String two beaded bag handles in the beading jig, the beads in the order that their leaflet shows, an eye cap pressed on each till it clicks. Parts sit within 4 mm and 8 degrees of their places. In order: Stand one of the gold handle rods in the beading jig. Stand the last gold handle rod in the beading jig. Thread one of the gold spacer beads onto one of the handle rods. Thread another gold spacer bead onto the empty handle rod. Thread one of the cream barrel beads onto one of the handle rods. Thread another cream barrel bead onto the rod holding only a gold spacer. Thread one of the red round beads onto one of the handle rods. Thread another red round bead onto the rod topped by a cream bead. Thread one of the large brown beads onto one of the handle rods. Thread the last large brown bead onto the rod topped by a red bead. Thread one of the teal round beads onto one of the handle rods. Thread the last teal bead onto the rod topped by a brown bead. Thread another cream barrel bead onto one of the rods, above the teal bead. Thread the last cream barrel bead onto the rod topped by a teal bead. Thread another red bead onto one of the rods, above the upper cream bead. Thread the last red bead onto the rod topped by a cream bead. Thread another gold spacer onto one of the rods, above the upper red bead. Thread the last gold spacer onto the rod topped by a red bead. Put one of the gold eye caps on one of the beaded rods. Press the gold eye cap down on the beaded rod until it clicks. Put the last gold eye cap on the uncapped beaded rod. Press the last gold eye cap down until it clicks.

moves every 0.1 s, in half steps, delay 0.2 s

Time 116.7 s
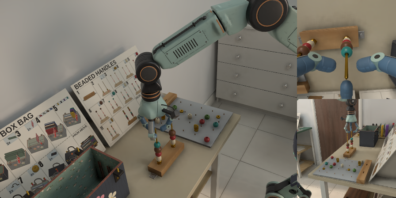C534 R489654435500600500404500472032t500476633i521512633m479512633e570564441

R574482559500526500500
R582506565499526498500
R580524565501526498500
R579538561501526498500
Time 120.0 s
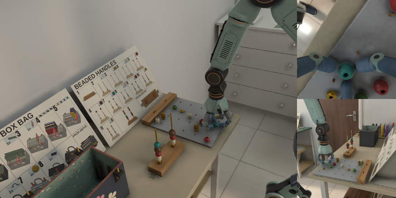C534 R550702485500600500411500546025t500480633i518511633m482510633e581559469

Rt500503500i496497500m504498500
Rt500504500i495497500m504498500
Rt500500499i499499499m501499499
Rt500501498i496498497m504498497
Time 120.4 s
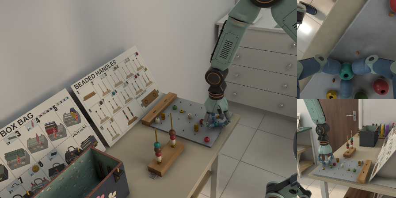C534 R550702485500600500411500546018t500483633i514508634m485509633e581559469

Ri496498496
Rm503498498
R500498500t500502499i497498498
R500488500
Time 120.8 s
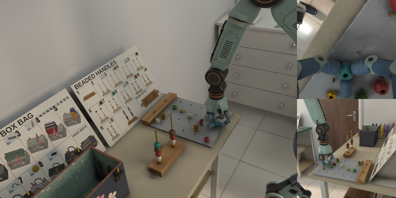C534 R550702485500600500411500546017t500483632i513508632m485508632e581559469

R500474500
R497452497500498500500
R490430492
R469424479500496500500
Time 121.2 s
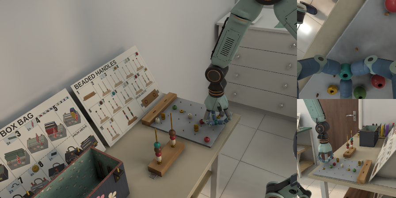C534 R549696485500600500411500546017t500483632i514508632m485508632e585555467

R450426468499492498500
R438430463499490498500
R433432458500492500500
R433436458500492500500
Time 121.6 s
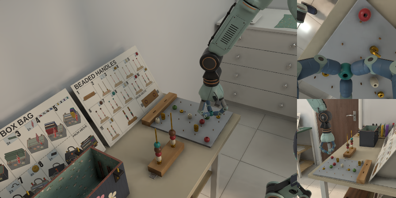C534 R538677478501600500409500540017t500483632i514508632m485508632e591548460

R433436458498492501500
R433438458498492501500
R433438458500492500500
R431440459500492500500
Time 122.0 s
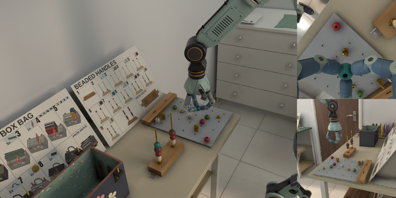C534 R525665469500600500407500536017t500483632i514508632m485508632e592547455

R430444457498492501500
R430456457498494501500
R436472462500496500500
R453488471500496500500
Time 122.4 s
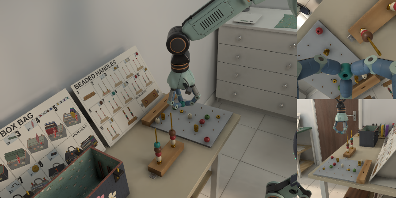C534 R510652459501600500405501530017t500483632i514508632m485508632e587550451

R472498481
R487500491
hold
hold
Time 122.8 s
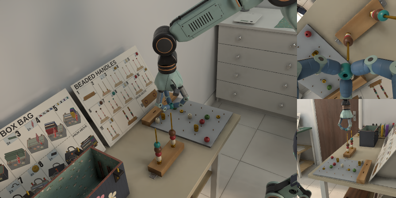C534 R502651454501600500404501529017t500483632i514508632m485508632e582553450

hold
R498512501
R498526501
R498532501
R500534500i498498499m503498498
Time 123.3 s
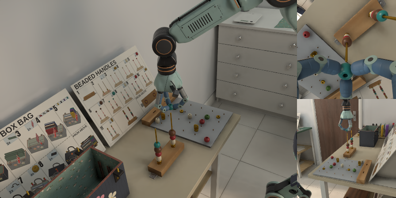C534 R502654454501600500404501529017t500483632i514508632m485508632e581554450

R500544500
R500556500
R500568500t500501499i499499499m502499498
R500568500
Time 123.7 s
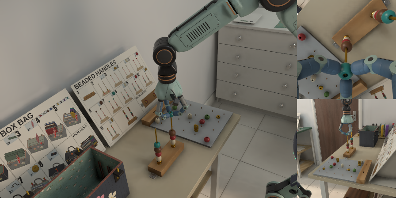C534 R502664454501600500404501529017t500483632i514507632m485508632e577557450

R500554500m502499499
R500538500
R500520500
hold
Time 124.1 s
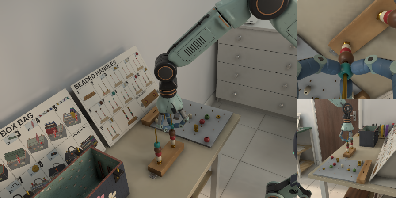C534 R502676454501600500404501529018t500482632i514507632m485508632e573562450

hold
hold
Ri499500500m501499500
Rt500500499i499500500m501500500
Rt500498500i502501500m498501500
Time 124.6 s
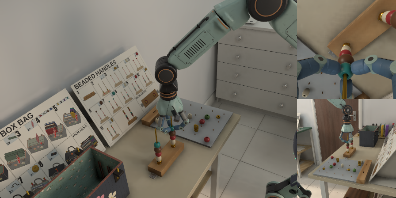C534 R502677454501600500404501529018t500482632i514507632m485508632e572562451

Rt500495500i504502499m496502499
Ri504502500
Ri504502500m497502500
hold
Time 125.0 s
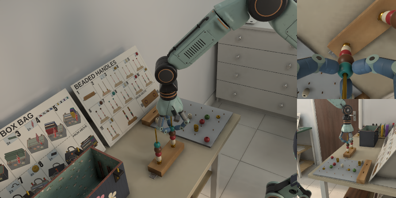C534 R502677454501600500404501529026t500478632i518509632m482510632e572562451

Ri502501500m499501501
R500494500
R500482500i500501500
R500460500
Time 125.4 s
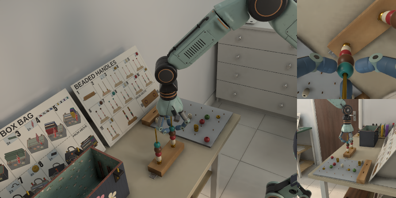C534 R502676454501600500404501529029t500477632i520511632m481511632e573562451

R500436500
R502418501
R504406505
R513430523
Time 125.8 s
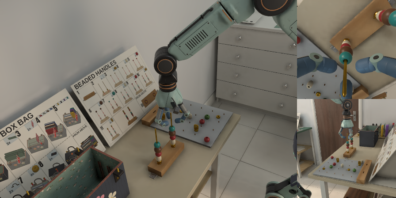C534 R502660455500600500404500529029t500477632i519511632m481511632e578557450

R527480555
R536524577
R536548579500498500500
R535560573
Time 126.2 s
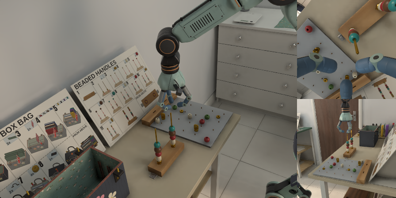C534 R508658468500600500404500528029t500477632i519511632m481511632e583553454

R534566572
R534566572
R534568572
R534566570
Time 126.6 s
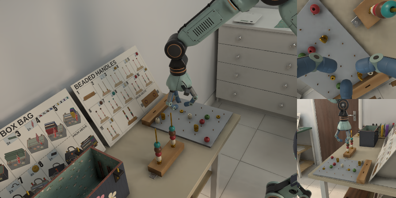C534 R515672484500600500404500528029t500477632i519511632m481511632e582556461

R536566569500498500500
R533564566
R525564555
R518556536
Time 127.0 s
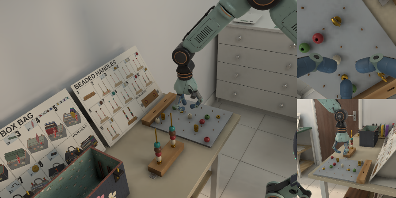C534 R522685497500600499404501527029t500477632i519511632m481511632e578562470

R509540516
R504524505
hold
hold
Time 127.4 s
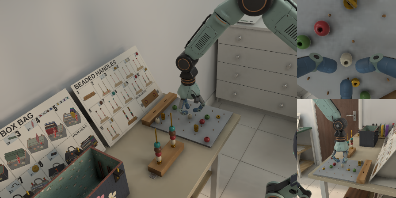C534 R524695502500600500404501527029t500477632i519511632m481511632e576567475

hold
R499514498
R499528498
R498532501
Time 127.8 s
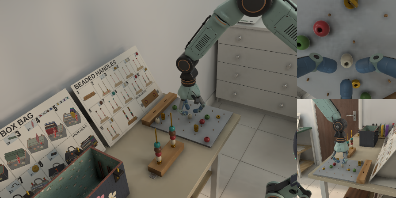C534 R524696502500600500404500527029t500477632i519511632m481511632e575568475

R498526501
R500516500
hold
hold
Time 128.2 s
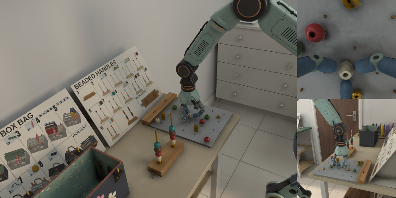C534 R524701502500600500404501527029t500477632i519511632m481511632e573571476

Rt500505500i496498500m504498500
hold
Ri496498500m504498500
Rt500503501i496497500m504498500
Rt500503501i496497500m504498500
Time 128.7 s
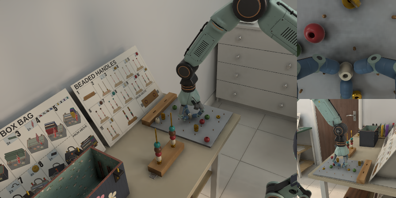C534 R524701502500600500404500527020t500482632i516509632m485509633e573571476

Rt500503500i496497500m504498500
Rt500500499i499499499m501499499
Rt500502498i496498497m503498497
hold
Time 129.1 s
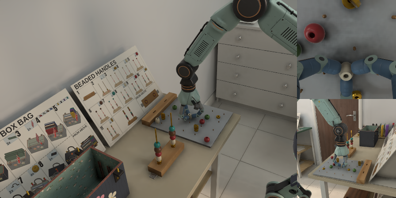C534 R524701502500600500404500527017t500483633i514508633m486508633e573571476

Ri497499498
R500498500
R500486500
R499468498i497498498
